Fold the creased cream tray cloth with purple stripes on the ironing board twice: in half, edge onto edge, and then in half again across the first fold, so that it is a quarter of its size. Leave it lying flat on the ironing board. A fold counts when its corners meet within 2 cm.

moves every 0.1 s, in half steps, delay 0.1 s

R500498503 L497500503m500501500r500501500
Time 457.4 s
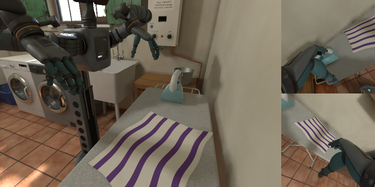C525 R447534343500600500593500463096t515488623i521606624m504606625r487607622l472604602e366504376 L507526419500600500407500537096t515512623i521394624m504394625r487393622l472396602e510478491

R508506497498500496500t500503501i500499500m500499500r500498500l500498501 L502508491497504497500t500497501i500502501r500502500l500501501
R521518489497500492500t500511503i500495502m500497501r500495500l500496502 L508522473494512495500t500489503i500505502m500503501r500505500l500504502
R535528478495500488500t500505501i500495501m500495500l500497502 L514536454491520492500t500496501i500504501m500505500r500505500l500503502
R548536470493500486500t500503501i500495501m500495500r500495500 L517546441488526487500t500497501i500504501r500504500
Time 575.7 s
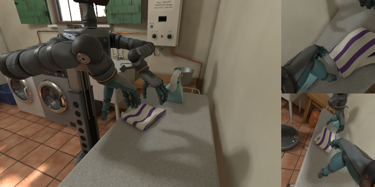C525 R484558348496600494560507580096t515488623i521606624m504607625r487607622l472604602e414521349 L518573398509599509421502561082t514502624i521405626m504405625r487404621l473407608e515523474

hold
L500500503t501502500i500498500m500498500r500498500l499495498
L502506501497498500500
L504512501494496500500
L503520500
L500524497
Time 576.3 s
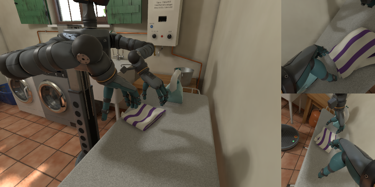C525 R484558347496600495560507580096t515488623i521606624m504607625r487607622l472604602e414521349 L519575397509599507420503560086t515504624i521403626m504403625r487402621l472403606e515524474

L498522499
L499518502
L499512504498500499500
L499506504t500501500i500499500m500499500r500499500l500498499
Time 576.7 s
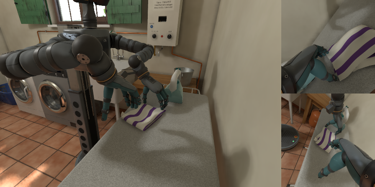C525 R484558347496600495560507580096t515488623i521606624m504607625r487607622l472604602e414521349 L519580396509599507420503560086t515504624i521403626m504403625r487402621l472403606e514527474

L497502503500496500500
L495502503500494500500t499503500i500498500m500497500r500497500l500497499
L493500502500496500500
L492500503500496500500t501504500i500498500l500498499
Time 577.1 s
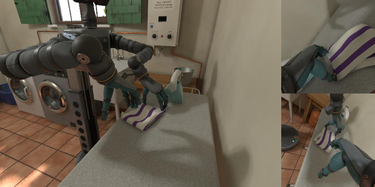C525 R484558348496600494560507580096t515488623i521606624m504607625r487607622l472604602e414521349 L519580397509599506419503558087t514504624i521401626m504402625r487401621l472402606e514528473

L493500505500494500500t501505499i499498500m500498500r500498500l500498499
L495500503
L496500502500498500500t501504499
hold
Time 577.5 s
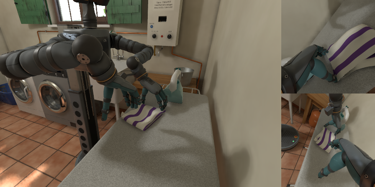C525 R484558347496600495560507580096t515488623i521606624m504607625r487607622l472604602e414521349 L518581397508599507417503556094t514508624i521398626m504399625r487398622l472399604e513528472

Lt502502500
Lt501500500
hold
Lt501499500
L500494503t501499500e500492497
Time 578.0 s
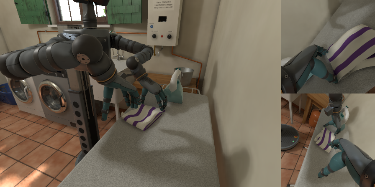C525 R484558348496600494560507580096t515488623i521606624m504607625r487607622l472604602e414521349 L517581397508599507417503555096t515510624i521399626m504399625r487398622l472399604e513528472

L499490504t501498500e501488498
L501486508t500499501
L502482513t499499501
L504474514
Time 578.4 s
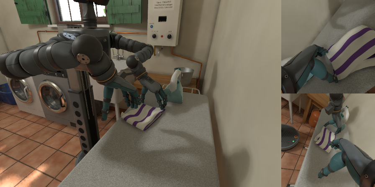C525 R484558347496600495560507580096t515488623i521606624m504607625r487607622l472604602e414521349 L518579397508599507417503555095t516509624i521399626m504399625r487398622l472399604e513526473

L504468514
L502470513
L501476511
L501484508
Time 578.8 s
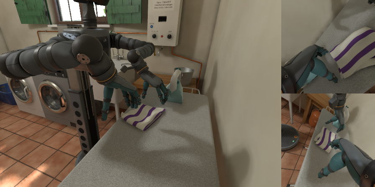C525 R484558348496600495560507580096t515488623i521606624m504607625r487607622l472604602e414521349 L519573400508599507417503555094t515508624i521399626m504399625r487398622l472399604e515523475

hold
hold
L499500502
R499500507t500503501i500493501m500497500r500497500l500499501 L497500503498500499500t500501500i500499500m500499500r500499500l500499500
R506502529495500493500t500508501i500490501m500491500r500492500l500495503 L495496506497502497500
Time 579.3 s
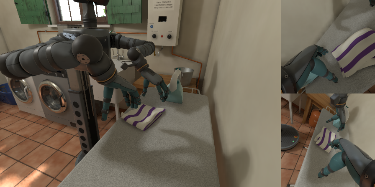C525 R484558347496600495560507580096t515488623i521606624m504607625r487607622l472604602e414521349 L519571400508599507417503555094t515508624i521399626m504399625r487398622l472399604e515523476

R513506554492500485500t500511501m500488500r500489500l500492505 L491490511494504495500t500502500i500498500m500498500r500498500l500498499
R518510574492500479500t500507500i500494500m500490500r500490500 L487484518487508491500l500498499
R521514585490498478500t500505500m500495500r500496500l500498501 L483482525482510487500t500502499i500498499m500497500r500498500l500497498
R521518588489498477500t500504501i500496501m500499500r500497500l500498501 L482484532479512484500t500501500r500498500
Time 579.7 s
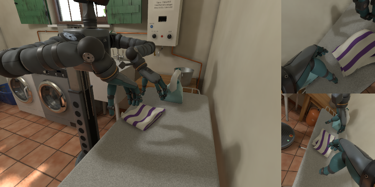C525 R487559357506599490560505580082t515498624i521595625m504595625r487596622l472597606e408519349 L517569402513599501419510558096t515510624i521397625m504397625r487396622l472398604e517523479

R521522585491500476500t500502500i500499500m500499500 L484484536479514482500t500501500i500498500
R519524575492500479500t500501500 L484484539477514480500t500501500m500499500r500498500e512502550
R517522566493500483500 L484486539476514482500r500499500e511504555
R515520556496498486500 L486488541476514482500t500501500i500499500m500499500l499496498e506510556
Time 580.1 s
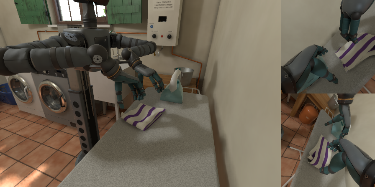C525 R492564375522596482560501580077t515501624i521592625m504593625r487593622l472595607e405518350 L514565408526595483428530562096t515511623i521395624m504395625r487394622l473399604e519523490

R512522547496498489500 L488490540476514482500t500501500e502514558
R510520540495500490500 L491490543476514482500e499516565
R508520536497500492500 L492492549476514482500e496514577
R508520534498500493500 L495492551475516480500
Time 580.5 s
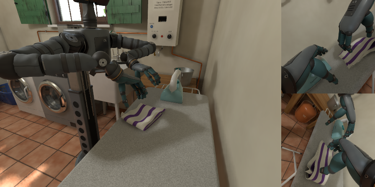C525 R496569386531593479560498580077t515501624i521593625m504593625r487593622l472595607e408522350 L512562416536586463441552562096t515512623i521394624m504394625r487393622l472396602e520526503

R507522528497500495500 L498494551475516480500
R506520524497498495500 L497494548478514483500
R504516517 L496494541481512486500
R499508510 L496496523488508489500
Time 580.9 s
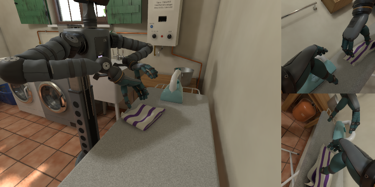C525 R498573392536591478559497581077t515501624i521593625m504593625r487593622l472595607e410526350 L511561427542572444456570557096t515512623i521395624m504394625r487393622l472396602e516530523

R499502504 L499500507495502496500
hold
hold
L499498502
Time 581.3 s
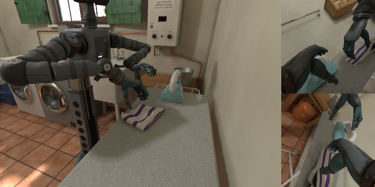C525 R498574393536591478559497581077t515501624i521593625m504593625r487593622l472595607e411527350 L511560429543567439461575554096t515512623i521395624m504394625r487393622l472396602e513531529

hold
hold
L497498503
hold
L499498502
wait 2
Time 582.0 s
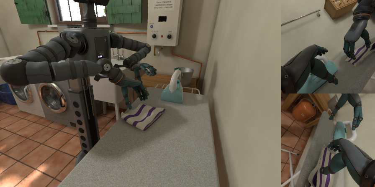C525 R498574393536591478559497581077t515501624i521593625m504593625r487593622l472595607e411527350 L511560429543567439461575554096t515512623i521395624m504394625r487393622l472396602e513531529

R497512500501500498500i500501500r500501500
R497524500503500497500
R496524502
R496518502501500498500
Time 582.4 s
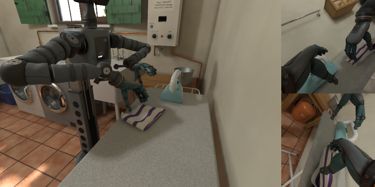C525 R498578393537591479559495581078t515501624i521593625m504593625r487594622l472595607e410527350 L511560429543567439461575554096t515512623i521395624m504394625r487393622l472396602e513531529

R496512505
R497508503501500498500t500498500i500502500m500502500r500502500l500502499
R497504503501498498500t500497500
R497502500500496500500t501497500m500502500
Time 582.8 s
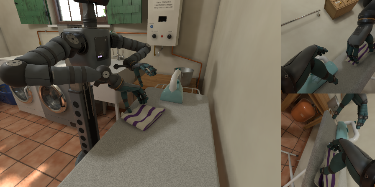C525 R497580393538590480558493581080t514500624i521595625m504594625r487595622l472595607e410528350 L511560429543567439461575554096t515512623i521395624m504394625r487393622l472396602e513530529

R497502497499496502500t502496500i500502500m500503500r500502500l500503499
R497502497499496502500t502495500l500504498
R497502497499496502500t502493500i500503500m500504500r500503500l500504498
R497502497500496500500m500502500
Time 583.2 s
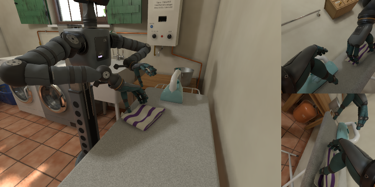C525 R497580393538590481556494583085t514497625i521597625m504597625r487597622l472597606e410527350 L511560429543567439461575554096t515512623i521395624m504394625r487393622l472396602e513531529

R497502497500496500500t502493499i500503500m500503500r500504500l500503499
R497504497499496502500
Rt503495499m500502500
hold
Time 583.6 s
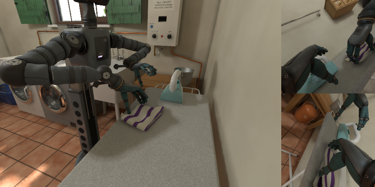C525 R497580392538590481553495584093t514492624i521600625m504600625r487601622l472600605e410527350 L511560429543567439461575554096t515512623i521395624m504394625r487393622l472396602e513531529

hold
R497496500t503498500
R497490500t503499500
R497482500t502500500
R499476502t499503501
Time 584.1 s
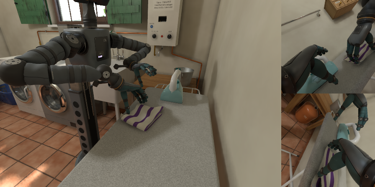C525 R497579392538591481553495584096t517489624i521600625m504601625r487601622l472599605e410527350 L511560429543567439461575554096t515512623i521395624m504394625r487393622l472396602e513531529

R497478503t498503501
R499482502t498504500i500496500m500497500r500499500l500497501
R499488502t499509500i500494500m500492500r500493500l500496502
R497496500501500498500t499511500i500494500m500490500r500490500l500495502
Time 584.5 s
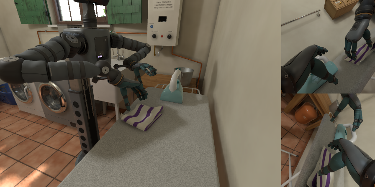C525 R497574392538591481553495584090t516494625i521598625m504599625r487601622l473597606e409525350 L511560429543567439461575554096t515512623i521395624m504394625r487393622l472396602e513531529

R496500499t500505500i500494500m500495500l500497501
R497500497t500502500i500499500m501500500l500498501
Rt500507501i499494501m500498500
R497500500t500502500i500498500m500498500
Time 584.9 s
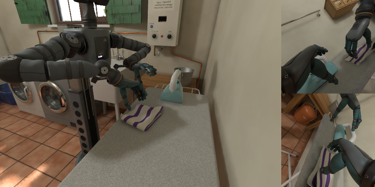C525 R497574391538590482553494584076t515501624i521592625m504593625r487592622l473593608e408525350 L511560429543567439461575554096t515512623i521395624m504394625r487393622l472396602e513531529

Rt500506500i500496500
Rt500512500i500493500m500497500
Rt500498500i500501500m500499500
R499498502m500501500
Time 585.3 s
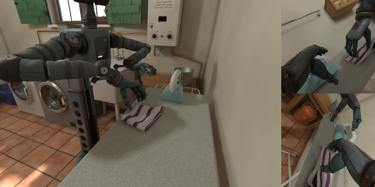C525 R496574391539590482553494584062t515511625i521586626m504589625r487591622l473593608e408524350 L511560429543567439461575554096t515512623i521395624m504394625r487393622l472396602e513531529

Rm500501500
Rt500495499i500503500m500502500r500501500l500501500
R497502500t500493500i500507500m500506500r500506500l500505498
R496502499t500494500
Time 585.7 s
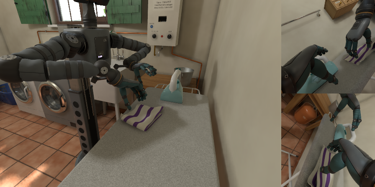C525 R496574391539590482553494584073t515503625i521591626m504591625r487592622l473593608e408524350 L511560429543567439461575554096t515512623i521395624m504394625r487393622l472396602e513531529

R496502499
R496502499499500502500m500502500
R494504500
R494504500497498500500
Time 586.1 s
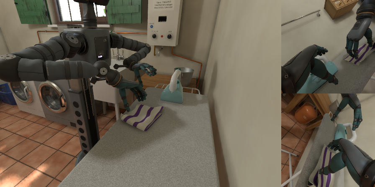C525 R496575390538591481553495584084t515497625i521596626m504596625r487597622l473597606e407524350 L511560429543567439461575554096t515512623i521395624m504394625r487393622l472396602e513531529

R496502499
R496504499
R494512500
R496518502
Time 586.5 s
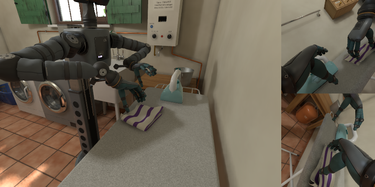C525 R495576390538590481553496585084t515497625i521596626m504597625r487597622l473597606e407523350 L511560429543567439461575554096t515512623i521395624m504394625r487393622l472396602e513531529

R499518502
R500514503500498500500
R497508503
R497506503
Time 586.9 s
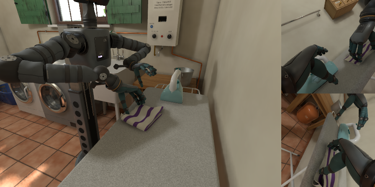C525 R495580390538590481552496585084t515497625i521596626m504597625r487597622l473597606e407525350 L511560429543567439461575554096t515512623i521395624m504394625r487393622l472396602e513531529

hold
Rt501498500i500502500m500502500r500502500l500502499
R500502503i500503500
R502502504t502496500i500504500m500503500r500503499l500503499
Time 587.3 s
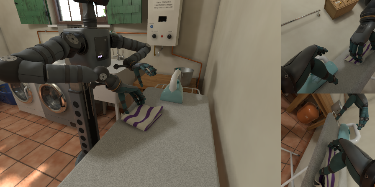C525 R495580390538590481552496585086t514496625i521597626m504598625r487598622l473598606e407525350 L511560429543567439461575554096t515512623i521395624m504394625r487393622l472396602e513530529

R502502504t502495500i500504500m500503500r500503499
R502502504t502495499i500504499m500503500r500503500l499503499
R502502504t502494499m500503500r500503500
R502502504t503493498i500502500m500504500r500504500l500503498
